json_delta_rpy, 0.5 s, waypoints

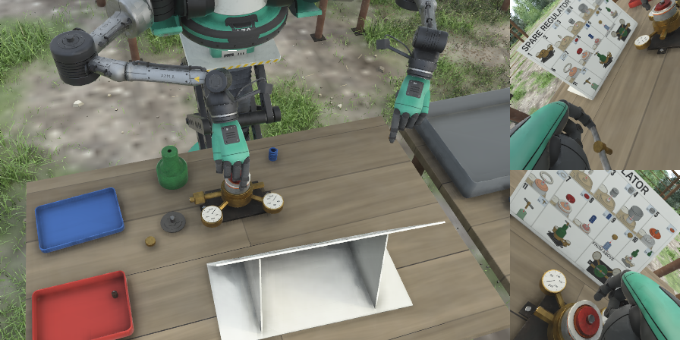R 530 -124 118, 0 0 -100, 100 0 0, 41, tips 15 8 125, 15 85 126, 6 44 74, -10 41 65, -21 39 58. L 504 288 142, -1 0 -100, -82 58 1, 43, tips 15 -8 125, 15 -85 125, 6 -45 63, -10 -43 56, -22 -42 51. Base. Camera 1217 -322 982, -61 21 -76, 29 96 4

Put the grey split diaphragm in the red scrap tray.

{"right": {"position": {"x": 1.6, "y": -13.0, "z": 19.3}, "thumb": {"thumb_x": 0.0, "thumb_y": 0.1, "thumb_z": 0.0}, "index": {"index_x": 0.0, "index_y": -0.3, "index_z": 0.0}, "middle": {"middle_x": 0.0, "middle_y": 0.0, "middle_z": 0.3}, "ring": {"ring_x": 0.0, "ring_y": -0.9, "ring_z": 1.2}, "little": {"little_x": 0.0, "little_y": 0.0, "little_z": 1.6}}, "left": {"position": {"x": 0.0, "y": 0.0, "z": 0.2}, "grip": 0.29, "thumb": {"thumb_x": 0.7, "thumb_y": -13.1, "thumb_z": -0.3}, "index": {"index_x": 1.5, "index_y": 12.5, "index_z": 0.1}, "middle": {"middle_x": 0.0, "middle_y": 0.0, "middle_z": -0.1}, "ring": {"ring_x": -0.2, "ring_y": -0.3, "ring_z": -0.3}, "little": {"little_x": 0.7, "little_y": 0.7, "little_z": 0.2}}, "base": {"forward": 0.2, "left": 0.0, "turn_left": 0.0}}
